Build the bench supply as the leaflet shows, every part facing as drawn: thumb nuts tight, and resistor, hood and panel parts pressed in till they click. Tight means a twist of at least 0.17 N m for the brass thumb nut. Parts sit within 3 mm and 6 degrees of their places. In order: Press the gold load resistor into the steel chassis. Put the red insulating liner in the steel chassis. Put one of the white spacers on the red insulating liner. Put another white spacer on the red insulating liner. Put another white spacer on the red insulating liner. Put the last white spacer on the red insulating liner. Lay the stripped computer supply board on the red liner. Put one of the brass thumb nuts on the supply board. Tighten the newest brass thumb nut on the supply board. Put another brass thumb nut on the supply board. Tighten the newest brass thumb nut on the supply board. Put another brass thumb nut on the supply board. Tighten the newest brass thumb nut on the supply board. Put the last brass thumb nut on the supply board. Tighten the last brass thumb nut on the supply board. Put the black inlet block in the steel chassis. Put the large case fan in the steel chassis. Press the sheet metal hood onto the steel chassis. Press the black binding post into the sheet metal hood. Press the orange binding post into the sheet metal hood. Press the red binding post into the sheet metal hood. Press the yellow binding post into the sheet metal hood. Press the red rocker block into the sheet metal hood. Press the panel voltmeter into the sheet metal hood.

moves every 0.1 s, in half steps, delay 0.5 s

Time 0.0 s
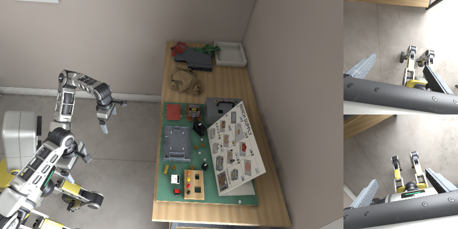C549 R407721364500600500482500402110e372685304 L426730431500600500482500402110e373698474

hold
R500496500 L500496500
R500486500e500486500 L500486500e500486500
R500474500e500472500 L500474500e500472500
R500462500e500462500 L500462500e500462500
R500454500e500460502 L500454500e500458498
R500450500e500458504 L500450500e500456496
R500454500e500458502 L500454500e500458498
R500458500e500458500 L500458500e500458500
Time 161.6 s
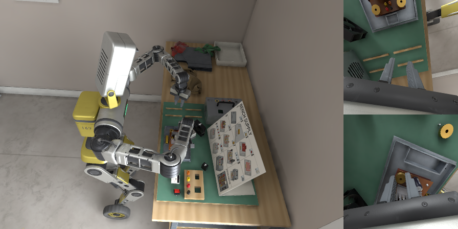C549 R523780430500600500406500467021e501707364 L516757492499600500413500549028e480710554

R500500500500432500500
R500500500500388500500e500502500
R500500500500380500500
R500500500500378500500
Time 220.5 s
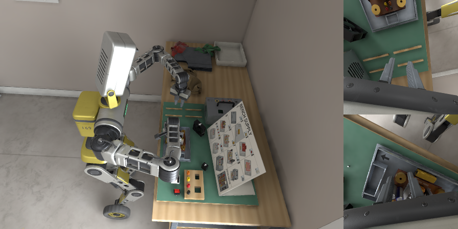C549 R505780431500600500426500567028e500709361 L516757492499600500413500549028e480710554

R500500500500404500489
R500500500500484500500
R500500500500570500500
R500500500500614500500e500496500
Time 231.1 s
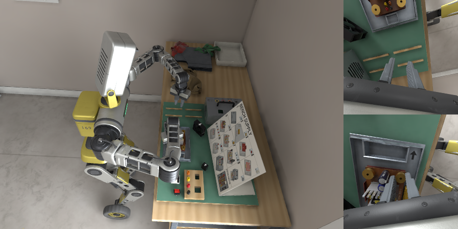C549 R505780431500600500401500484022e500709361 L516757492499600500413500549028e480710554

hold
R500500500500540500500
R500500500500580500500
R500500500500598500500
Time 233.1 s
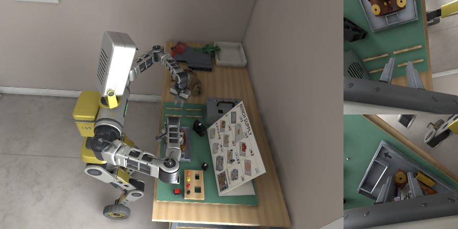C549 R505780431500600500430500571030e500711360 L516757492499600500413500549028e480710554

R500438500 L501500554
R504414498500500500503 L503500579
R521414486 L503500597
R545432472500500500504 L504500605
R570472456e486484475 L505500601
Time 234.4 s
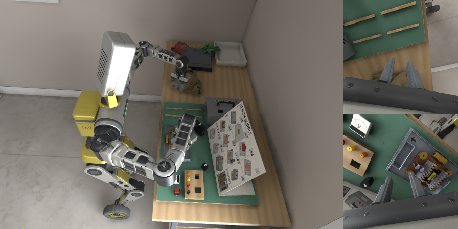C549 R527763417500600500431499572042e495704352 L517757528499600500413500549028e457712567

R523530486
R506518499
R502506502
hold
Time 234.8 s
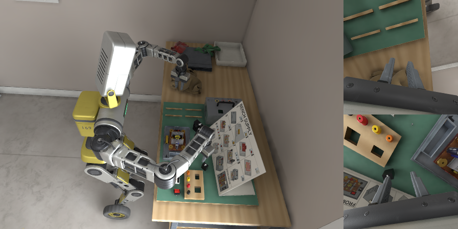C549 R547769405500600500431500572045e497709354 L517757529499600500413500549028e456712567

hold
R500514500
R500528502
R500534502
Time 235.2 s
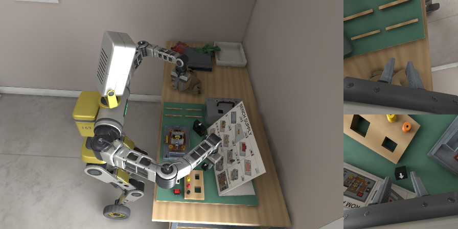C549 R552774402500600500431500572045e497711355 L517757529499600500413499549028e456712567

R500528500
R500516498
R500506498500498500460
R500500500502498500460
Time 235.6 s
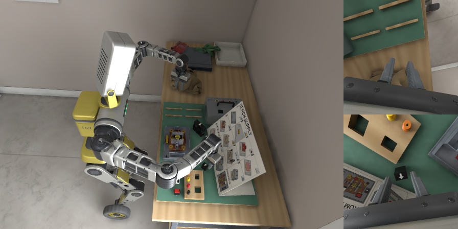C549 R552777402500600500431500572045e498713355 L517757529499600500413500549028e456712567

R500500500500500500460
R500500500500500500490
R500496500500500500490
R500484502500500500490
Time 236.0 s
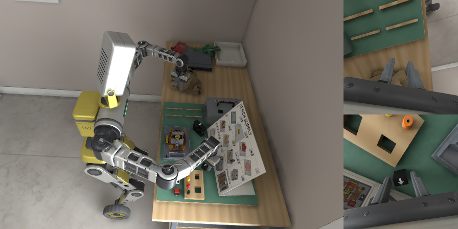C549 R552781402500600500430500572045e498715355 L517757529499600500413500549028e456712567

R497466506
R490440519500494500500
R479424536500486500500
R464432567500478500500
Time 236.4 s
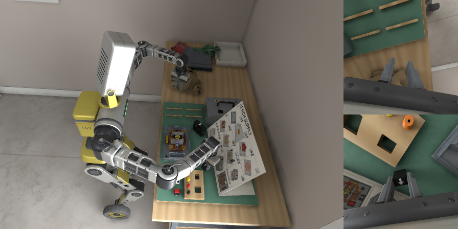C549 R552781402500600500430500571029e498715355 L517757529499600500413500549028e456712567

R449456590500470502500
R444476601500466502500e514480543
R442488605500464500500
R440494605500464500500
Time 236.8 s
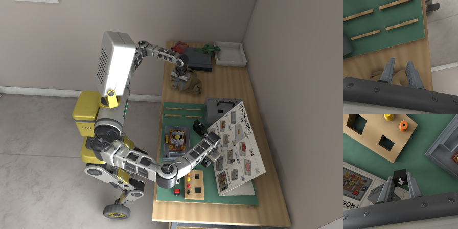C549 R549769406501600500427500568029e498709356 L517757529499600500413499549028e456712567

R440494607500464500500
R442494607500464500500
R442496605502464500500
R443506599502466500500
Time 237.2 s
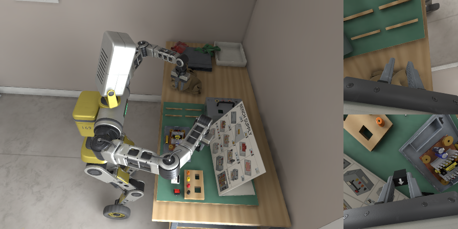C549 R538763427500600500413500548029e501705365 L517757529499600500413499549028e456712567

R447518591500468500500
R461536573500476500500
R475550548502484500500
R486550523502492500500
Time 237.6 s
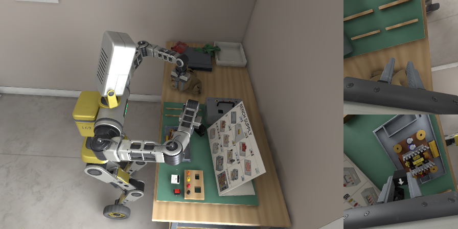C549 R525762450501600500403501523029e503704381 L517757529499600500413499549028e456712567

R495540510500496500500
R500522502
hold
hold
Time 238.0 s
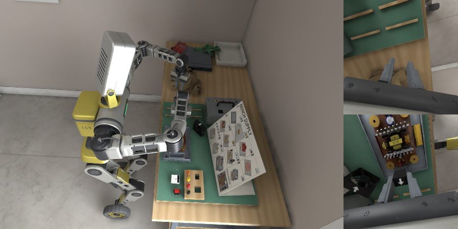C549 R516769465500600500400500505029e503708394 L517757529499600500413499549028e456712567

R500500500
R500502500
R498506500
R498508498
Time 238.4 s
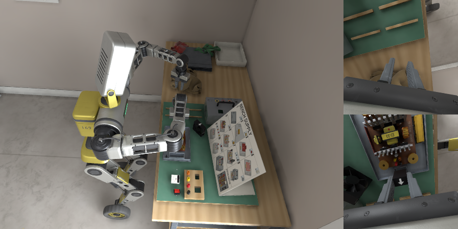C549 R515774466500600500400500503029e503711396 L517757529499600500413500549028e456712567

R500510498
R502512500
R500512500
R500510500
R500510500
R500510500
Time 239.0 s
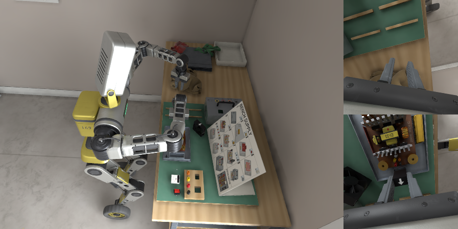C549 R515775466500600500400500503029e503712396 L517757529499600500413500549028e456712567

R500510500
hold
hold
hold
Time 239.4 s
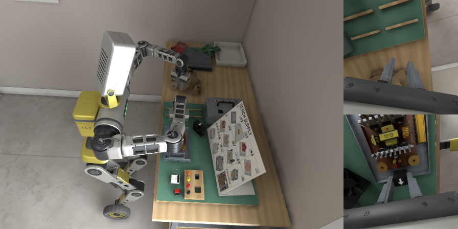C549 R515778466500600500400500503029e503713396 L517757529499600500413500549028e456712567

R500500500500500500513
hold
hold
hold
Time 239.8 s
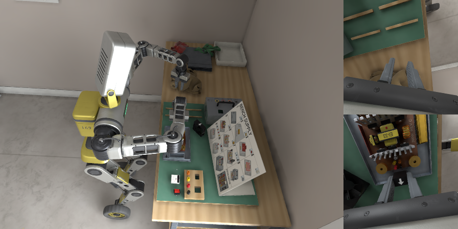C549 R515779466500600500400500503029e503714396 L517757529499600500413500549028e456712567

R500492500
R500478500
R499456488 L505500492500496500500
R497434466 L510502477500488500500
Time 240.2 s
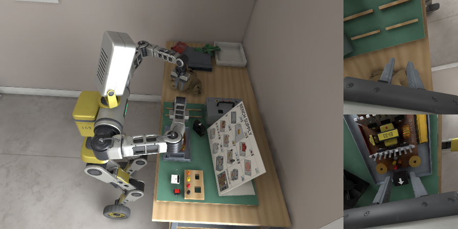C549 R515779466500600500400500503042e503714396 L517757529499600500413500549028e456712567

R498434436 L523506452500476500503
R497458405 L535508425500462500500e565494468
R497480385 L545510404500450500504
R495488379e481488384 L550510392500444500500
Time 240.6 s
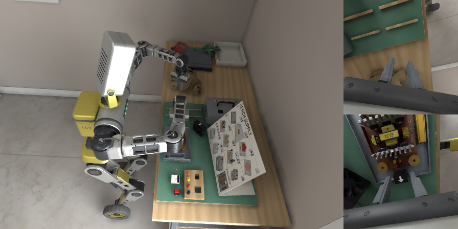C549 R515774465500600500400500503042e503711395 L517758529499600500412500548028e457712567

R495490379e471488385 L553512386500442500500
R495492379e460494386 L553512386500442500500
R495494377e450498389 L553514386500442498505
R495492377 L553512388500440498500
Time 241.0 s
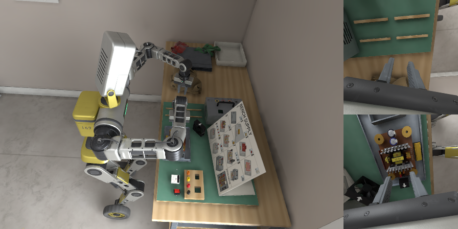C549 R514765447501600500400501503042e503705376 L524759514499600500403499523034e470711561

R495492379 L550512392500442500500
R495492379 L548512396500446500500
R495492379 L540510413500456498500
R495490379 L528504440500468498500
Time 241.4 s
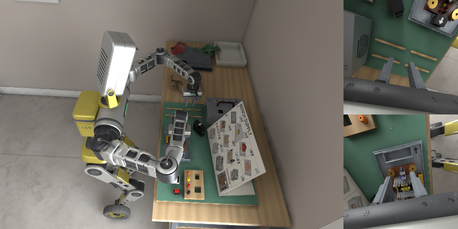C549 R514762421501600500400501503042e495704351 L536762490499600500402499481039e489711544

R495490381 L515502469498482498503
R495492381
R495492385e418506456 L502500498
R496492391e427502467 L502500500500500500500
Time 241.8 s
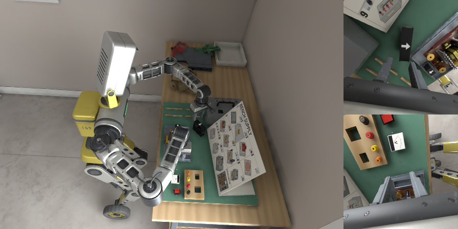C549 R513761394501600500400501503042e479705330 L546764468499600500417500445039e501712524

R496494409 L500500500
R498496438
R499498466
hold
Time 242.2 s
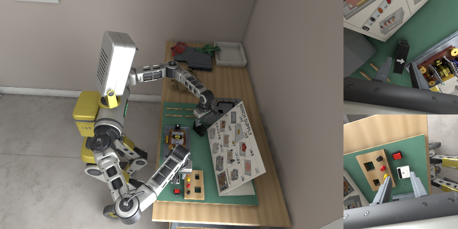C549 R512759369500600500400500503042e460707318 L548765464500600500422500438042e503712520

R500500498
hold
hold
L500516500
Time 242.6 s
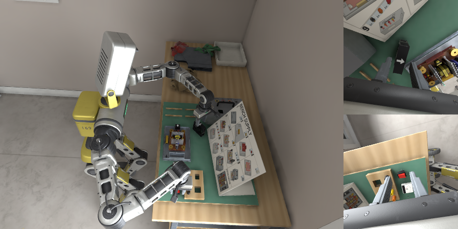C549 R511758355500600500400500503042e451708314 L548765464500600500422500438042e503712520

L500532500
L500538500
L500530500e500506500
L500518500
L500504500500500500460
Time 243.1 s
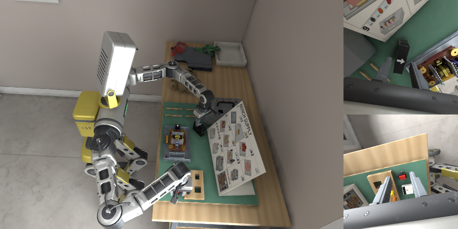C549 R511758354500600500400500503042e451708314 L548766464500600500422500438042e503713520

L500500500500500500460
L500500500500500500467
hold
L500498500
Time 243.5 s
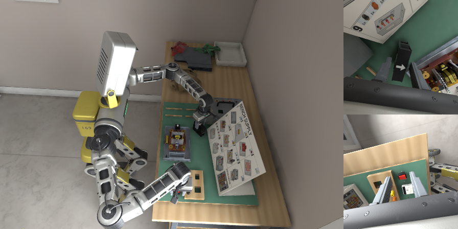C549 R511757354500600500400500503042e451708314 L548772464500600500422500438042e503715520

L500486498
L496468496500498500500
L489444485500492500500
L479426472500484500500
L461430446500472500500
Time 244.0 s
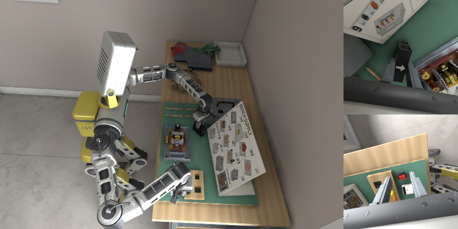C549 R511758354500600500400500503042e451708314 L548772464500600500422500438024e503715520

L445448427500460500500
L434468413500454500500e511476451
L432482409500450500500e509480445
L430490409500450502500e508486438
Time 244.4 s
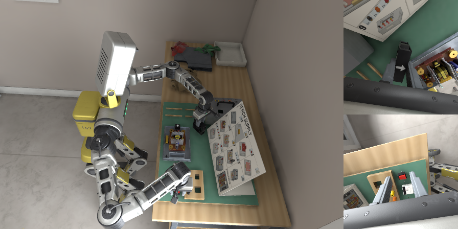C549 R511758354500600500400500503042e451708314 L545761460500600500426500433024e503710519

L432492409500450502500
L434498411500450500500
L437510418500454500500
L452530435498464500500
